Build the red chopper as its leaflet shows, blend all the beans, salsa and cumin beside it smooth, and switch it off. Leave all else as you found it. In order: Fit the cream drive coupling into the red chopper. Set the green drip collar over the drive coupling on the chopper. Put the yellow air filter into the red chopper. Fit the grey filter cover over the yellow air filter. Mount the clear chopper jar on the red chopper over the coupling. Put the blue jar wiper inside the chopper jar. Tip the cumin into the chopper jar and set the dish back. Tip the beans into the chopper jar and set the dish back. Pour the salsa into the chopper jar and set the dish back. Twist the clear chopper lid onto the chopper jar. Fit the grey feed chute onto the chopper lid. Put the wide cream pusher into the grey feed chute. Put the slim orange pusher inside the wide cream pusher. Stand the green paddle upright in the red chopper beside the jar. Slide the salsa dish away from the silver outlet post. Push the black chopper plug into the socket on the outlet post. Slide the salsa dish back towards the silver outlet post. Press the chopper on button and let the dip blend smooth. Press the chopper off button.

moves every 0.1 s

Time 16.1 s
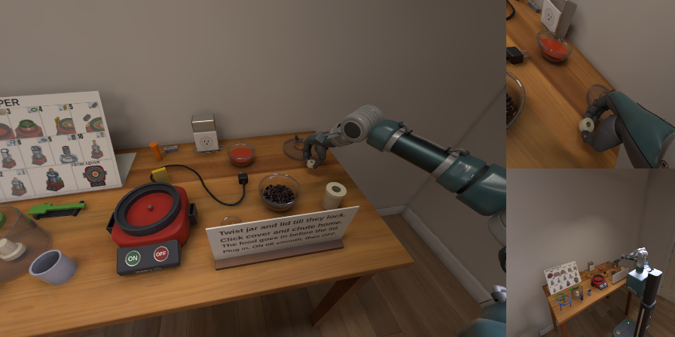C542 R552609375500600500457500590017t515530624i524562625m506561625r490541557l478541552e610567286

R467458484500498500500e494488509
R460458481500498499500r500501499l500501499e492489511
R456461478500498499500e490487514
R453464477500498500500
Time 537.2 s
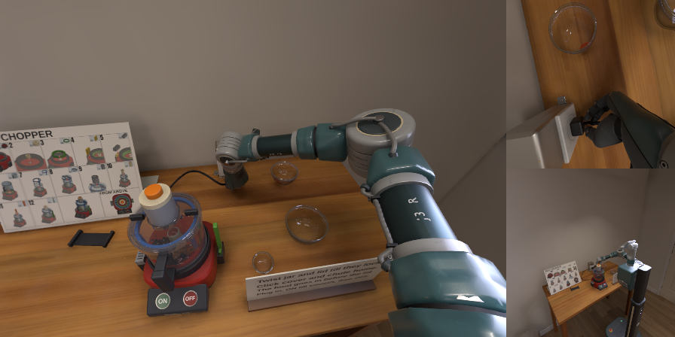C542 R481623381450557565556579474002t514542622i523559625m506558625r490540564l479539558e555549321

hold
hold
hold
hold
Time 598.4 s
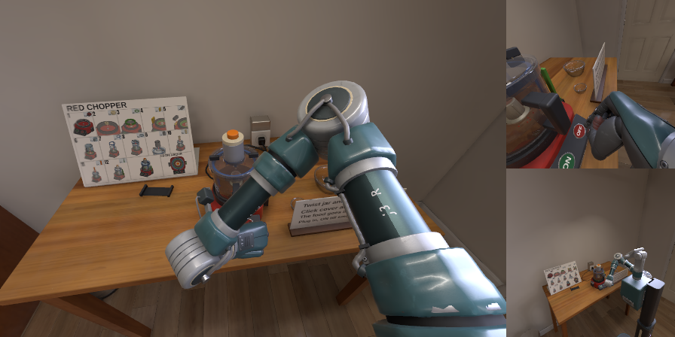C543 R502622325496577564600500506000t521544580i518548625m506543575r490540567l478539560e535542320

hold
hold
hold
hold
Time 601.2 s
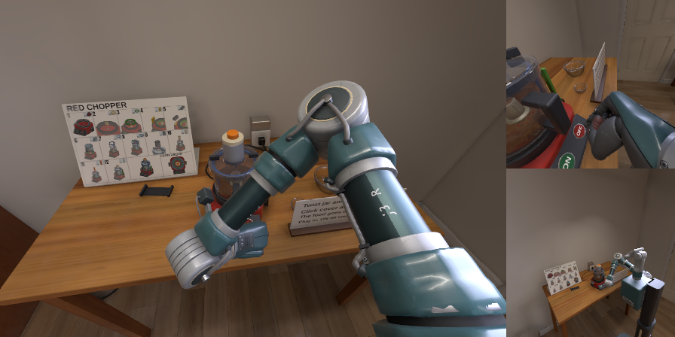C543 R502622325496577564600500506000t521544580i518548625m506543575r490540567l478539560e535542320

hold
hold
hold
hold
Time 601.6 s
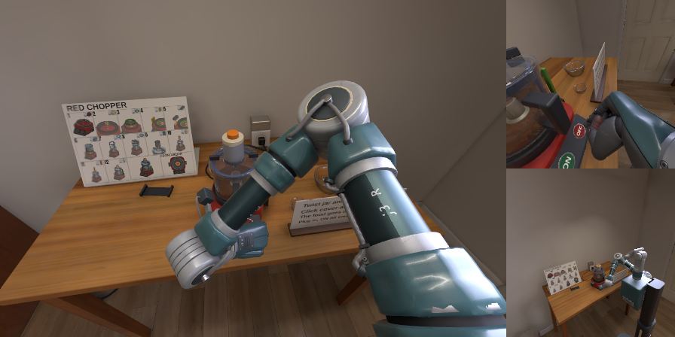C543 R502622325496577564600500506000t521544580i518548625m506543575r490540567l478539560e535542320

hold
hold
hold
hold
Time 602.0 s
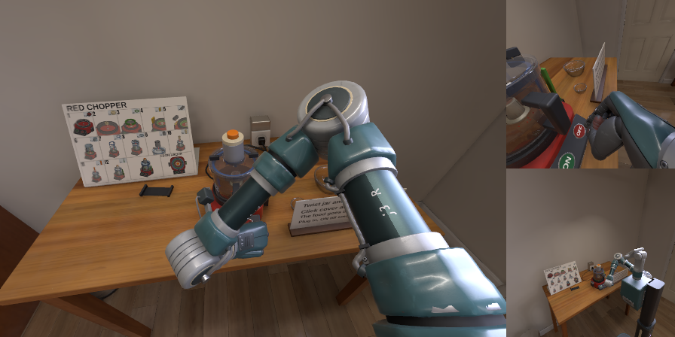C543 R502622325496577564600500506000t521544580i518548625m506543575r490540567l478539560e535542320

hold
hold
hold
hold
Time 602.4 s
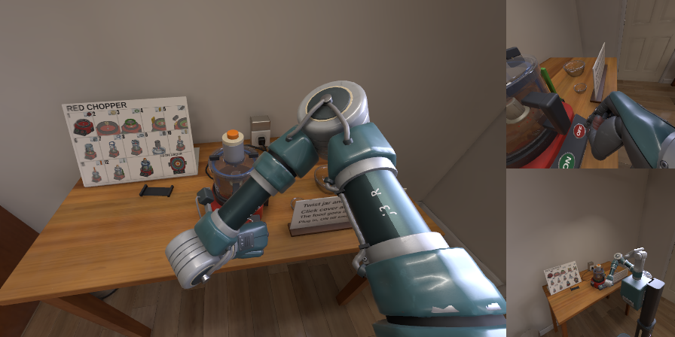C543 R502622325496577564600500506000t521544580i518548625m506543575r490540567l478539560e535542320

hold
hold
hold
hold
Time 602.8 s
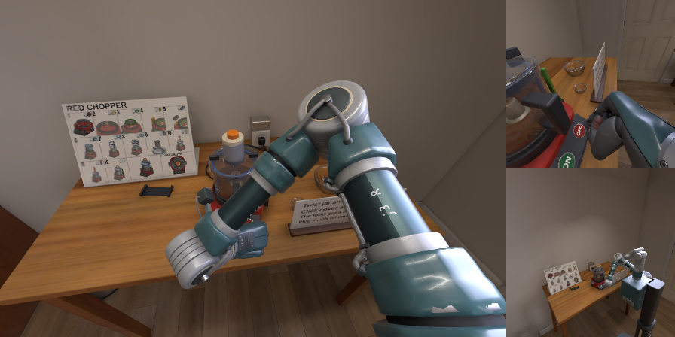C543 R502622325496577564600500506000t521544580i518548625m506543575r490540567l478539560e535542320

hold
hold
R499502501
R499505503
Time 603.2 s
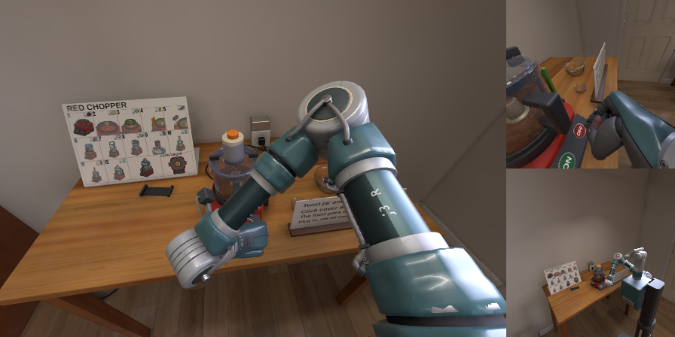C543 R502623325496577564600500506000t521544580i518548625m506543575r490540567l478539560e535543320

R499511507
R498515509
R498514508
R498510506
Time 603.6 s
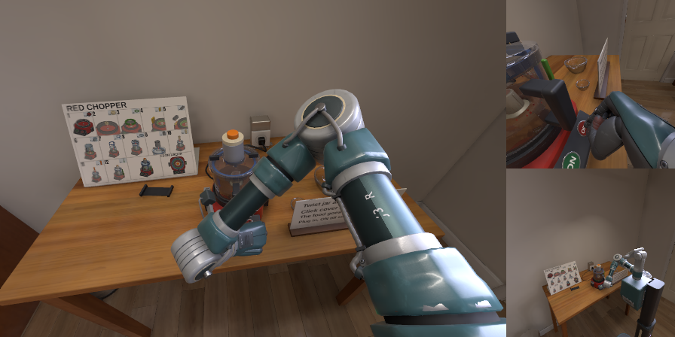C543 R502628329496577564600500506000t521544580i518548625m506543575r490540567l478539560e535546321

R499507504
R499507504
hold
Ri499501500
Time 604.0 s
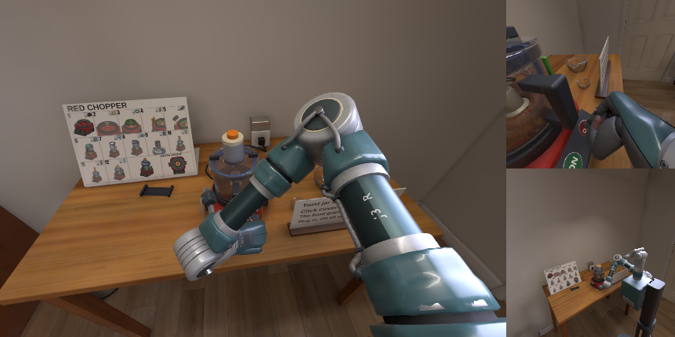C543 R502630331496576565600500506000t521544580i518547624m506543575r490540567l478539560e535547322

hold
Ri499502501
hold
hold
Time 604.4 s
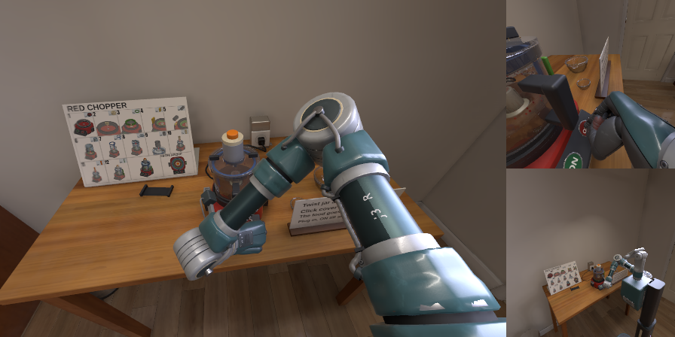C543 R502630331496576565600500506000t521544580i517546624m506543575r490540567l478539560e535547322

Ri499503501
R498502500
R499499497
R499493494i499503501
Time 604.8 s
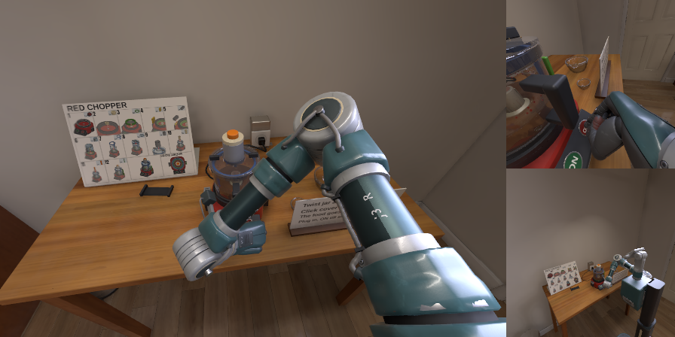C543 R502629330496576564600500506000t521544580i517548624m506543575r490540567l478539560e535547322

R500486489
R500481486i500501500
R501482486i500499500
R500486489
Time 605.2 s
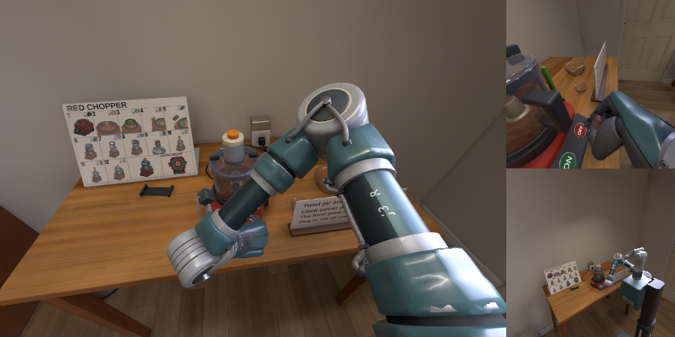C543 R502623325496577564600500506000t521544580i517549625m506543575r490540567l478539560e535543321

R500490493i500499500
R499494496
hold
hold
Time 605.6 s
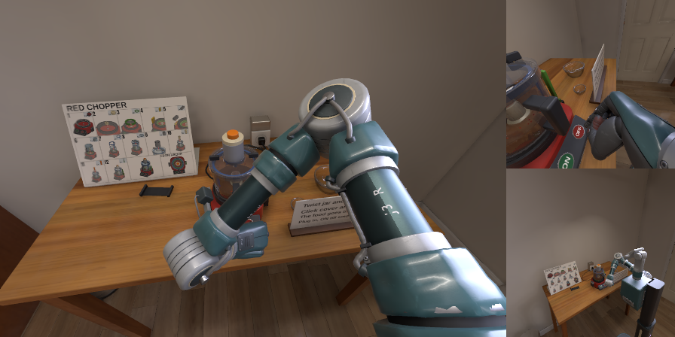C543 R502620324496577564600500506000t521544580i517548625m506543575r490540567l478539560e536542320

hold
hold
hold
R499500498
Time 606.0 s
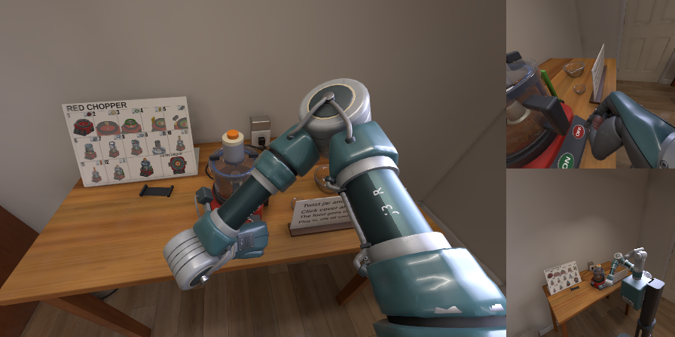C543 R502621324496577564600500506000t521544580i517548625m506543575r490540567l478539560e536542320

hold
hold
hold
hold
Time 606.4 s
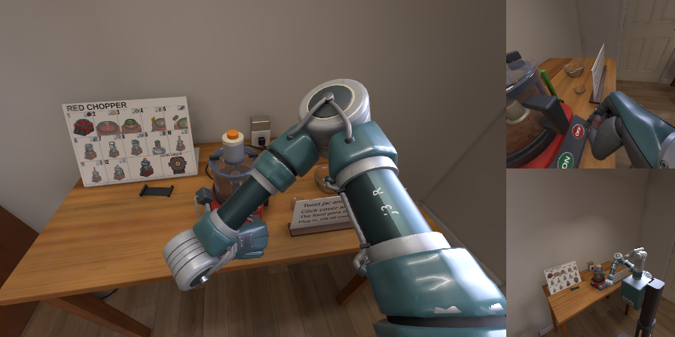C543 R502621324496577564600500506000t521544580i517548625m506543575r490540567l478539560e535542320

hold
hold
hold
hold
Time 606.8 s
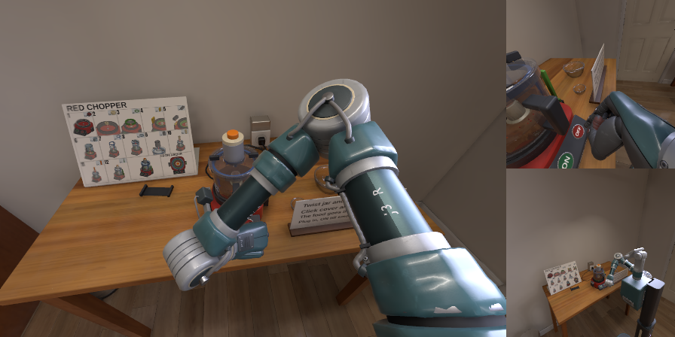C543 R502621324496577564600500506000t521544580i517548625m506543575r490540567l478539560e535542320

hold
hold
hold
hold
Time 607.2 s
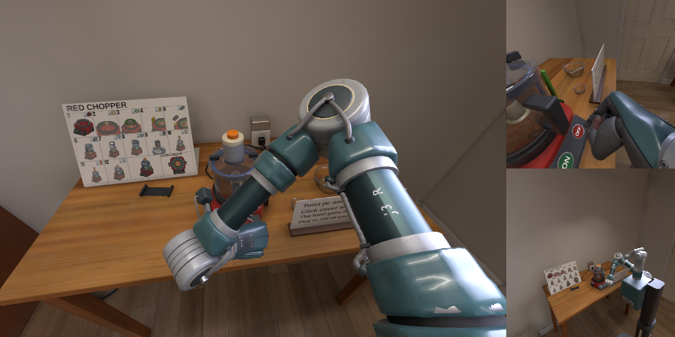C543 R502621324496577564600500506000t521544580i517548625m506543575r490540567l478539560e535542320

hold
hold
hold
hold
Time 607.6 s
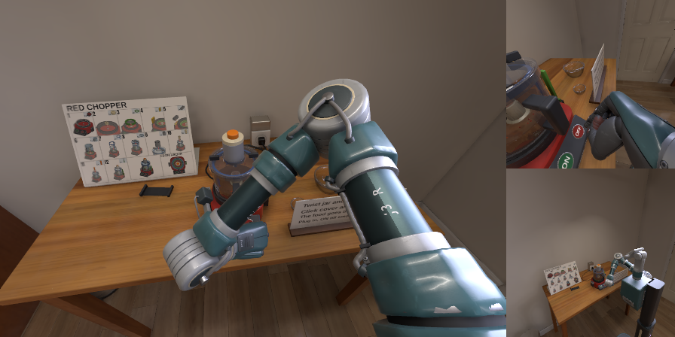C543 R502621324496577564600500506000t521544580i517548625m506543575r490540567l478539560e535542320

hold
R500498496498501500500e499494498
R500494492496502500500e500487497
R501489485492503501500e503480495
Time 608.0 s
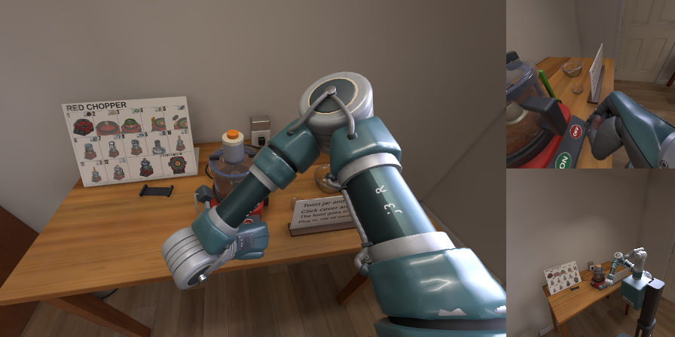C542 R501617320495579561600501506000t521544580i517548625m506543575r490540567l478539560e534537319

R502485480488504501500e509482495
R503483477486505501500
R504482476485505501500e515483495
R503481475485505501500e512477492
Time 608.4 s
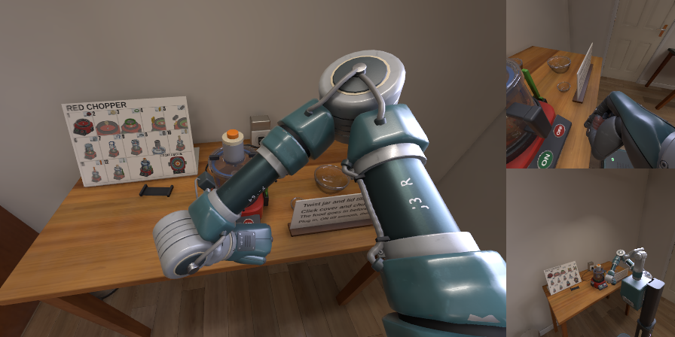C542 R503611311497589545600503500000t521544580i517548625m506543575r490540567l478539560e538530317

R503481475486506502500e512480492
R502484477487505502500
R503486481488504501500
R502491487491503500500e509495498
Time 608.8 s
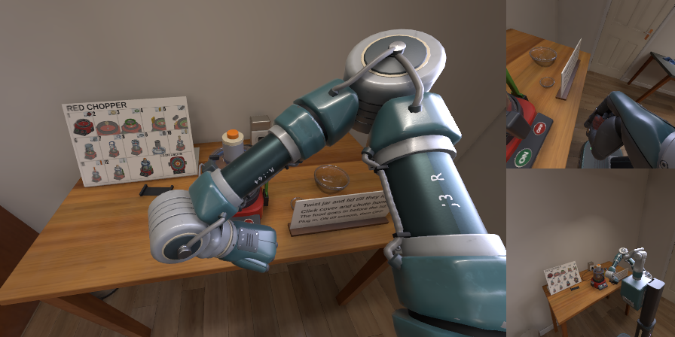C542 R504605302498596529600505492000t521544580i517548625m506543575r490540567l478539560e544525315

R500494491495502500500e503491496
R499497495498501500500
hold
hold
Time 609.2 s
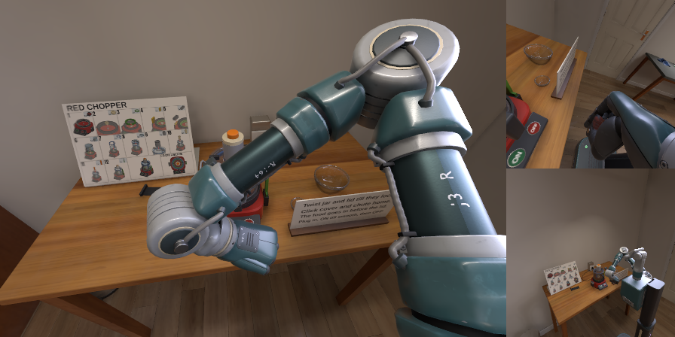C542 R504603300498597526599505491000t521544580i517548625m506543575r490540567l478539560e545522314

hold
Rt500500502i500503501
Rt499498518i499517504m500501511r500499504l500499501
Rt497481538i500532504m499510531r500501525l501497514
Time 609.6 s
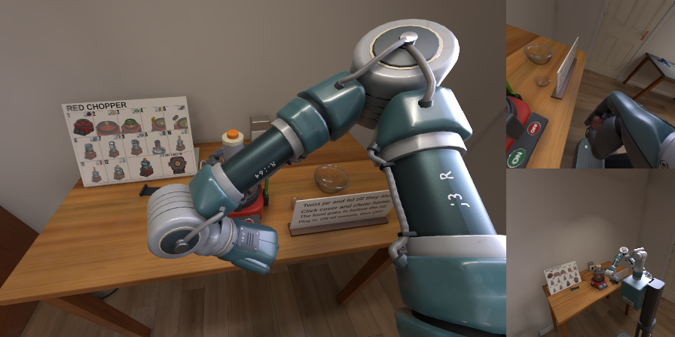C542 R504604300498597526599505491000t521544591i517558627m506543581r490539569l478538561e545522314

Rt495458541i502549500m498539547r498528550l499510538
Rt495448525i504538497m498559538r498556550l495544546
Ri502527496m499552519r498559529l493566527
Rt499480498i503513497m500526502r500542505l496551506
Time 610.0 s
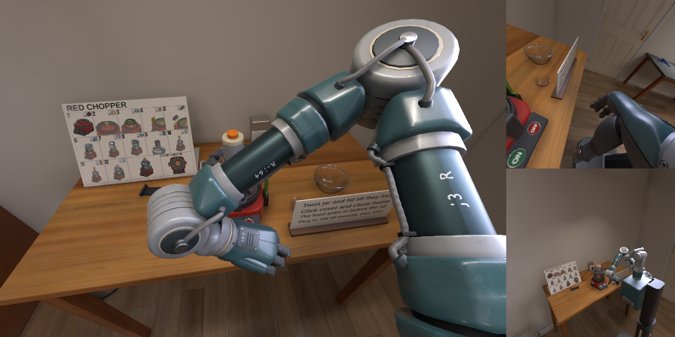C542 R504604300498597526599505491087t515495625i519597627m504596626r488587624l474576610e545522314

Ri502509497m500510499r500520498l499527493
Rt500497499l500509496
Rl500505497
Ri500501500
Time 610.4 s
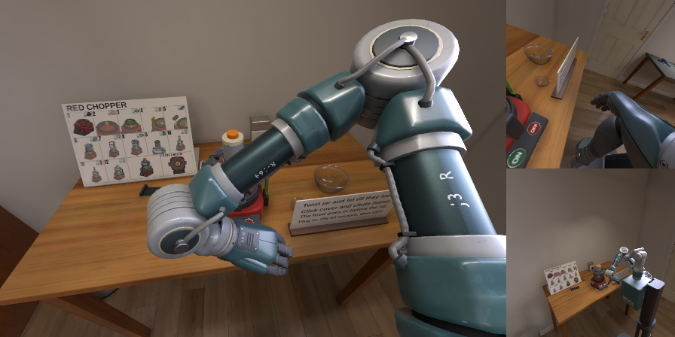C542 R504604300498597526599505491096t515488623i521606624m504606625r487607622l472603603e545522314

hold
hold
hold
hold
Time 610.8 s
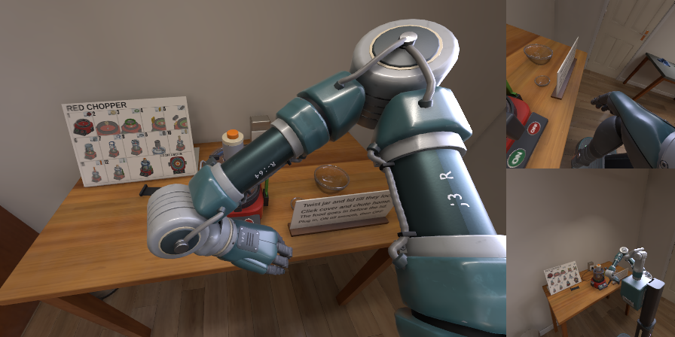C542 R504604300498597526599505491096t515488623i521606624m504606625r487607622l473601604e545522314

hold
hold
hold
hold
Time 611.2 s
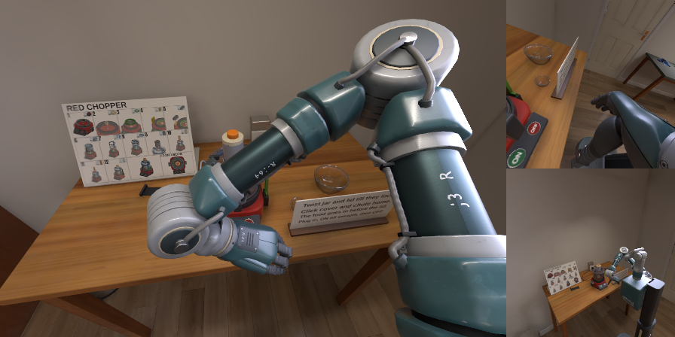C542 R504604300498597526599505491096t515488623i521606624m504606625r487607622l473601604e545522314

hold
hold
hold
hold
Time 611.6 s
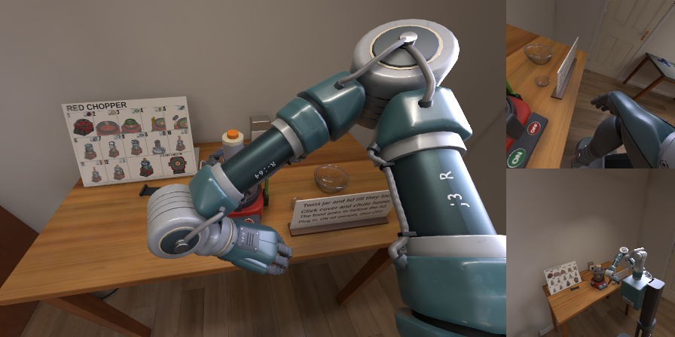C542 R504604300498597526599505491096t515488623i521606624m504606625r487607622l473601604e545522314

done
